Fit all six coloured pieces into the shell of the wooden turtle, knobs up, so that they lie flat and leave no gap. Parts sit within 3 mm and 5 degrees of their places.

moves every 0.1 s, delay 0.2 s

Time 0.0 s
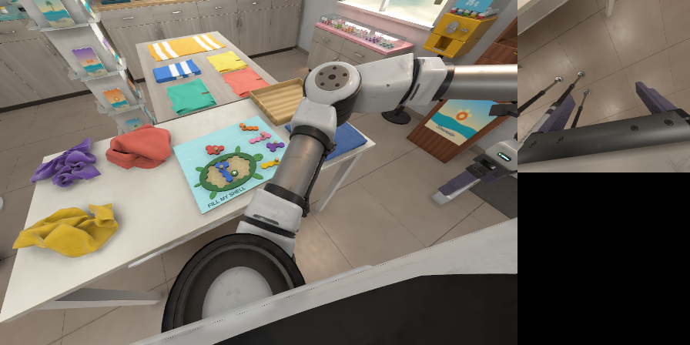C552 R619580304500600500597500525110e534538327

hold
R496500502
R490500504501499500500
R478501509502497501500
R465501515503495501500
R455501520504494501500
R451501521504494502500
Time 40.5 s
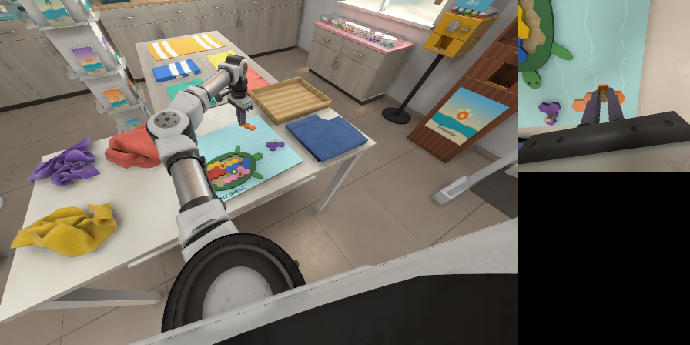C552 R483620415500600500440500580014e451562330

R496500476499538500500
R496500476499538500500
R497500476500538500500
R497500476500538500500e481504483
R496500475499538500500
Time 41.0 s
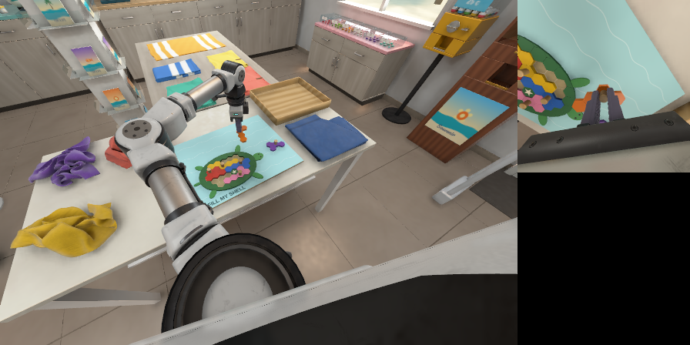C552 R481620402500600500506500600014e439561322

R496500475499538500500
R497500476500538500500
R497500476500538500500
R496500477499537500500
R496500478499534500500
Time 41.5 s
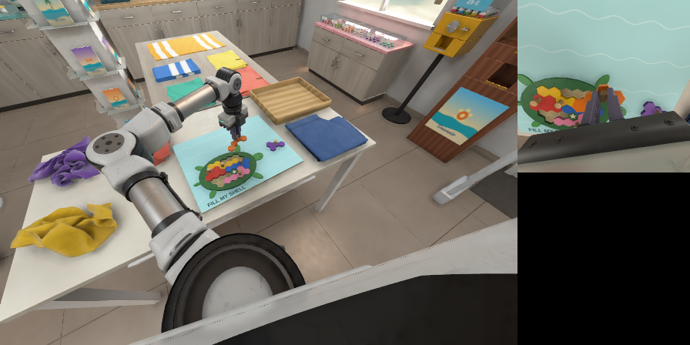C552 R479620389500600500569500573014e430562313

R497501480500530500500
R498507486500522500500
R499514492500514500500
R500519496499507500500
R500519499
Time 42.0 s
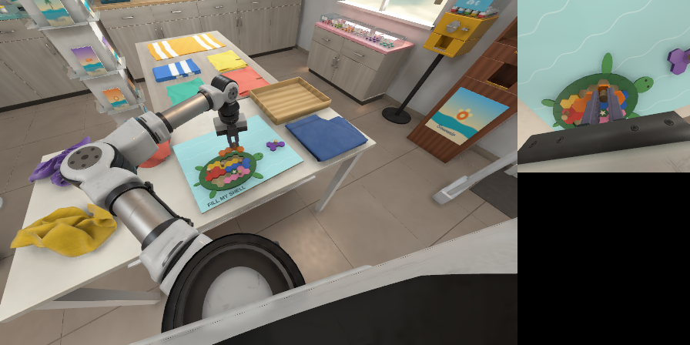C552 R478621379500600500597500524014e423563306

R500513500
R500507500
R500503500
hold
hold
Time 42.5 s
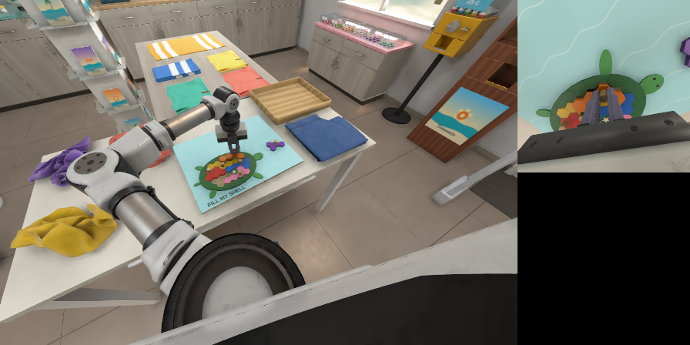C552 R478628377500600499598500518014e423567305

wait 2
R500501500500499500500
R500502500500498500500
R500503500
R500504500
R500505500
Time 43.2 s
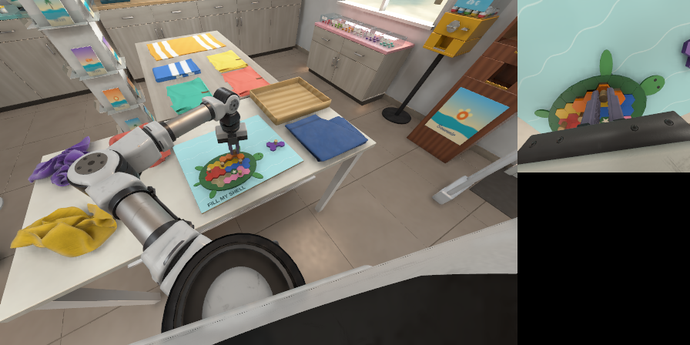C552 R478629377500600499598500519014e423567305

R500506500
R500506500
R500506500
R500504500
R500502500
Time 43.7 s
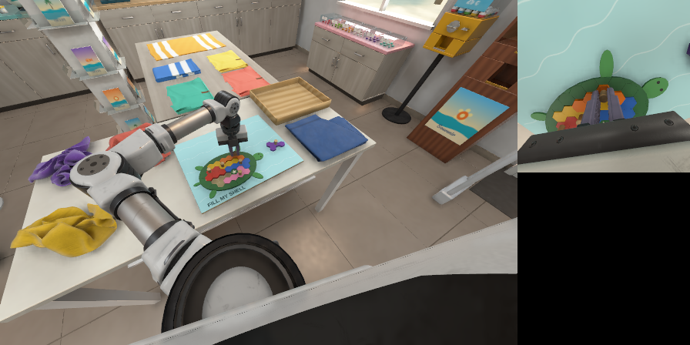C552 R478632377500600499598500520014e423569306

hold
hold
R500501500500500500510
R500501500500500500511
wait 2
R500500500
R500497500
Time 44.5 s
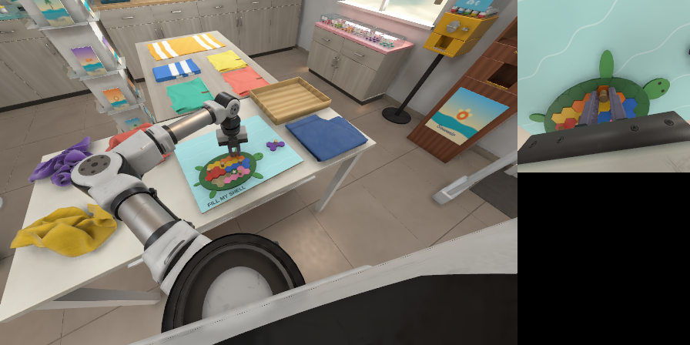C552 R478633377500600499598500520025e423569306

R500488500
R501480500500500500509
R506479502
R514483506
R527489512
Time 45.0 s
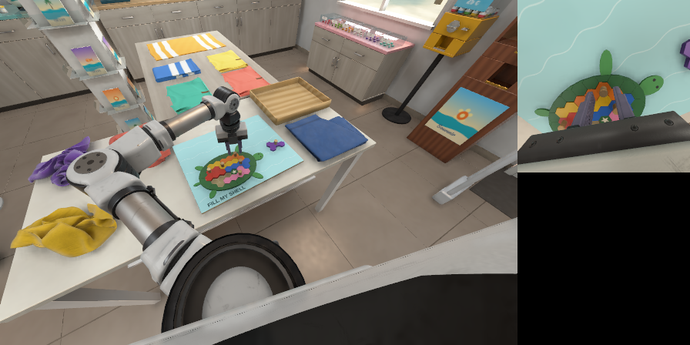C552 R478627378500600500598500520034e423567306

R540492517
R547496519e530501533
R548499520
R548501520
R548500520
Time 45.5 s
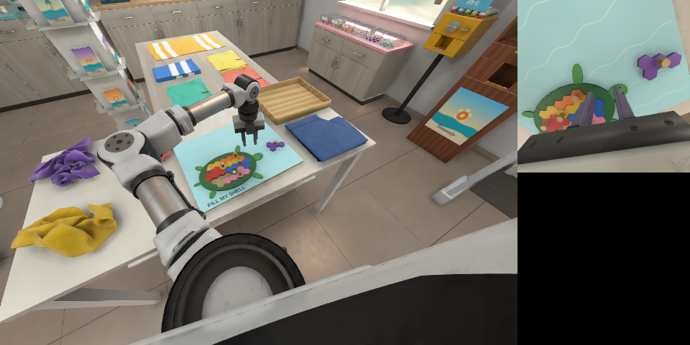C552 R496623385500600499598500520034e433565317

R545499518
R539500516501500500500
R528504512
R517506507
R508507503
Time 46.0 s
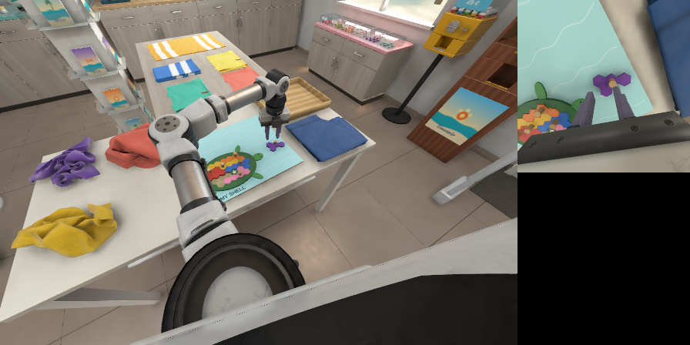C552 R519623394500600500598500520034e452565331

R502505501
hold
R499501500
hold
hold
R500506500
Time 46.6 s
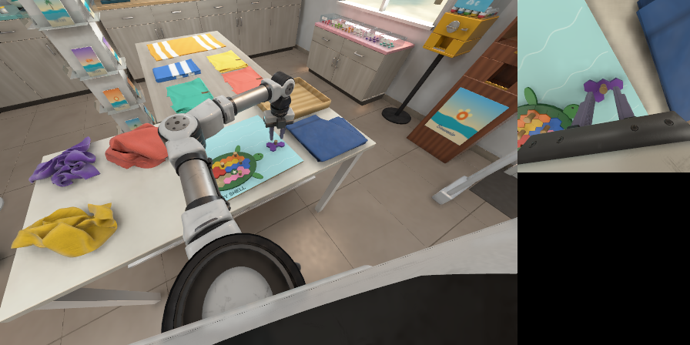C552 R522626395500600500598500520034e456566333

R500513499
R500516499
R500514500500500500488
R500510501
R500506500
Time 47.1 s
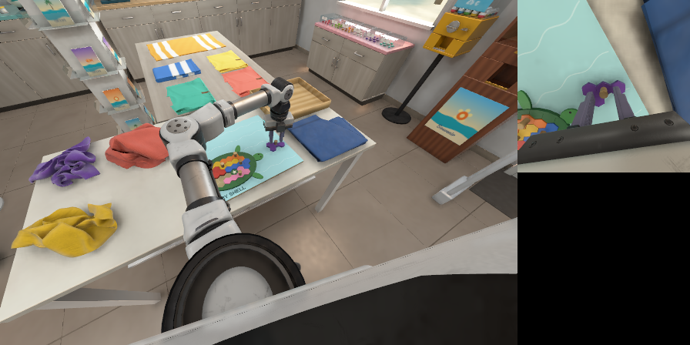C552 R522631395500600500598500520034e456568333

R500502500
hold
R500500500500500500478
R500500500
hold
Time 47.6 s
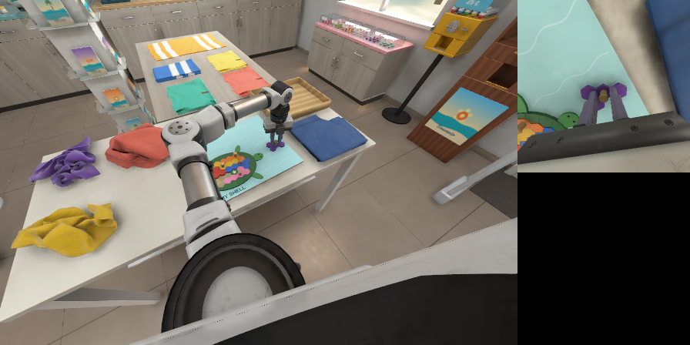C552 R522633395500600500598500520016e456570333

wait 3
R500492500
R499484499
R495475495500498500500
R488472490500497500500
R476478481500494500500
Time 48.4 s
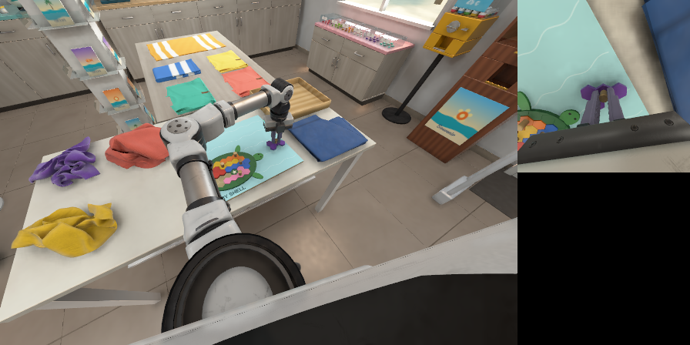C552 R522630395500600500598500520014e456568333

R466487472500491500500
R460495466500490500500e458501470
R459499465499490500500e459503467
R459501465499489500500
R458500465499489500500
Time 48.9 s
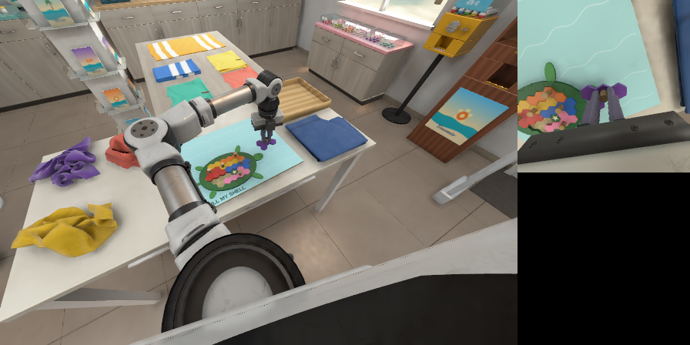C552 R508620384500600501595500531014e441563323

R458500465500489500500
R458500465500490500500
R459500465499490500500
R459500465499489500500
R462500468499490500500
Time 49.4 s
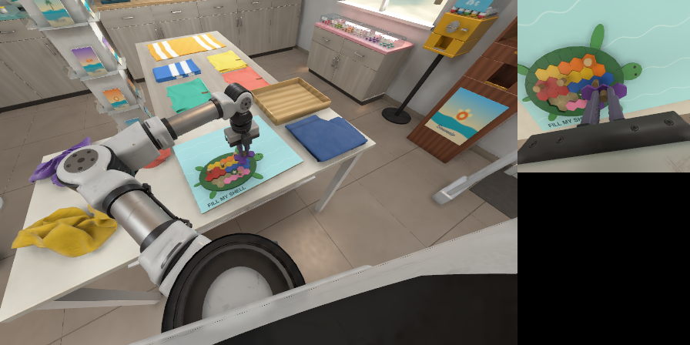C552 R486621366500600501587499549014e421563302

R467502472500492500500
R476508480500494501500
R485515487499496501500
R493518494499498500500
R498518499
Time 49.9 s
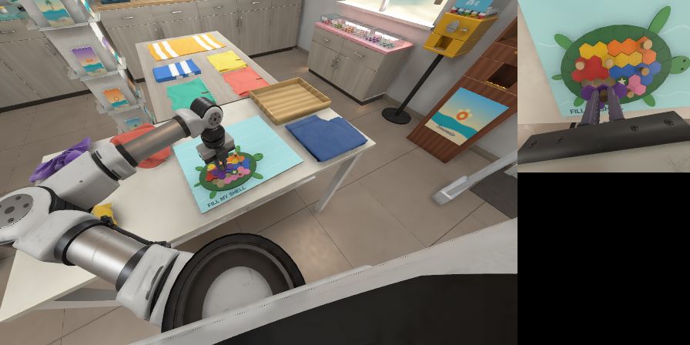C552 R468622351500600501578500563014e410564280

R500513500
R500507501
R500503500
hold
hold
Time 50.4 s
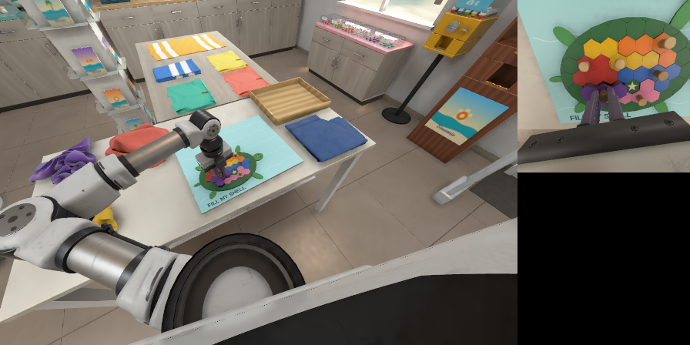C552 R466629349500600500577500564014e409567278

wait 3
R500501501
R500502501
R500504501
R500505500
R500506500
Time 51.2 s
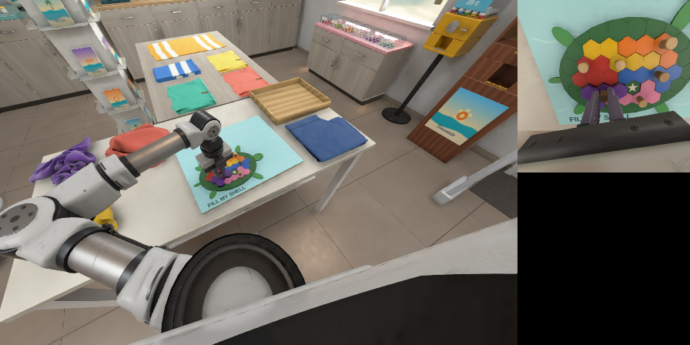C552 R466630349500600500577500564014e409568279

R500506500
R500506500
R500504500
R500502500
hold
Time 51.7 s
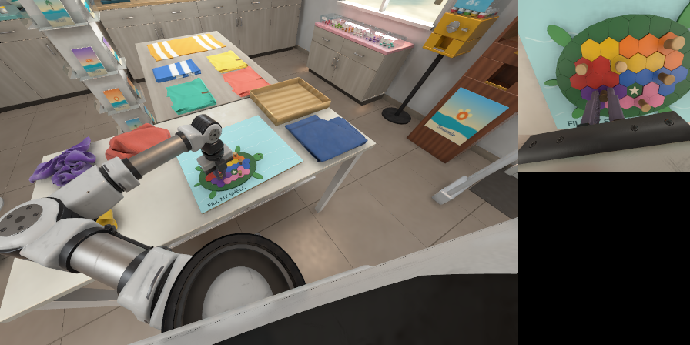C552 R466633349500600500577500564014e409569279

hold
R500501500500500500510
hold
R500500500
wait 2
R500499500
R500491500
R500481500500500500540
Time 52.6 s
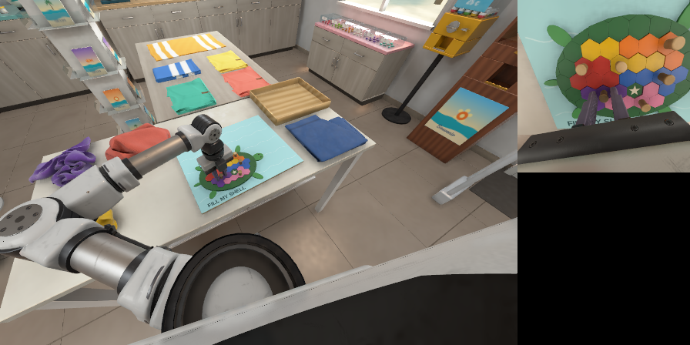C552 R466633349500600500577500564024e409569279

R501473501500500500540
R502469503500500500540e502489504
R503467506500500500540e504487508
R504467507500500500540
R505469507500500500529
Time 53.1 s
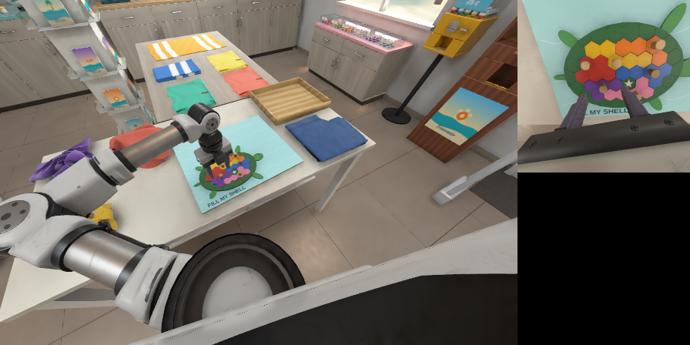C552 R466622350500600500577500564067e410564279

R505473507
R503481506
R502488504
hold
hold
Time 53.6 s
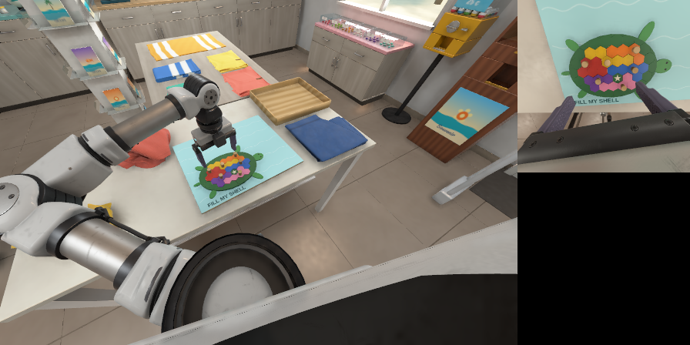C552 R468607354500600500577500564110e412557283

hold
hold
hold
hold
hold
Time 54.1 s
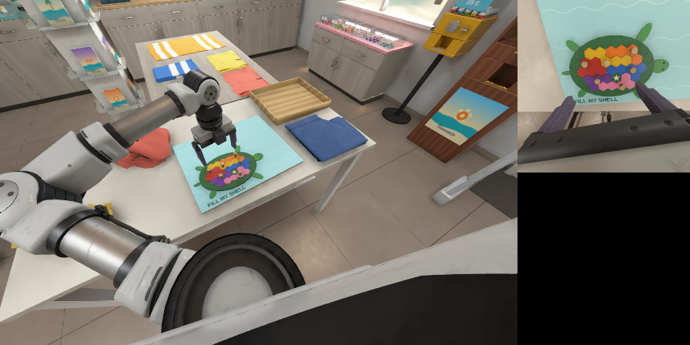C552 R469606354500600500577500564110e412556284

hold
hold
hold
hold
hold
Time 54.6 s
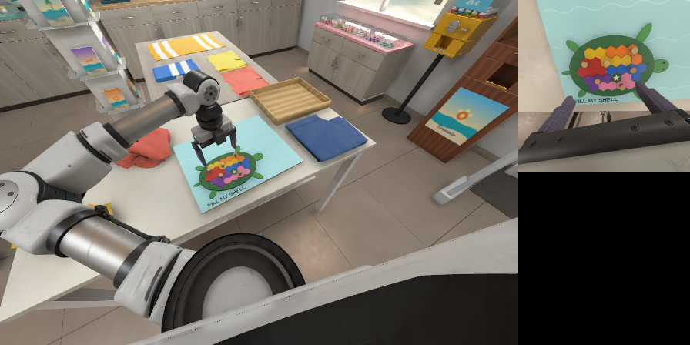C552 R469606354500600500577500564110e412556284

done
